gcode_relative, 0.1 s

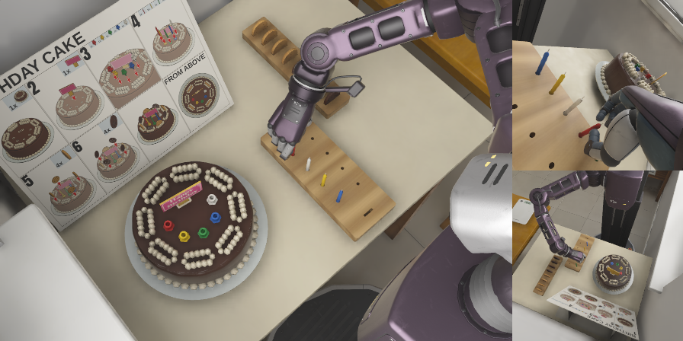R 412 -153 56, -1 5 -100, -22 97 5, 7, tips 14 26 90, 15 53 92, 5 36 62, -8 34 56, -18 33 50. Base. Camera 140 213 991, 28 -28 -92, -72 -70 -1

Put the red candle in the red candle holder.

G91 G1 X-0.7 Y0.2 Z-0.5 A0.0 B0.0 C0.0 S6.7
